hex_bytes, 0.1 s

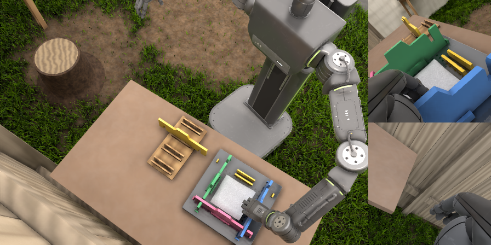R -128 960 901, 0 100 0, -77 0 -63, 81, tips 13 -10 103, 18 89 104, 3 90 105, -11 90 102, -24 88 86. L 267 1174 153, 11 99 7, 77 -4 -63, 40, tips 12 -13 104, 18 -66 105, 3 -65 105, -11 -66 102, -24 -67 92. Base. Camera 1249, 0 92 39, 100 0 0

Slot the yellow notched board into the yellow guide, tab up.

8008008008008008000008008008008008008008008008008008008008008008008247BD7338058047C87AF800800800800800800800800800800800800800800800800800800
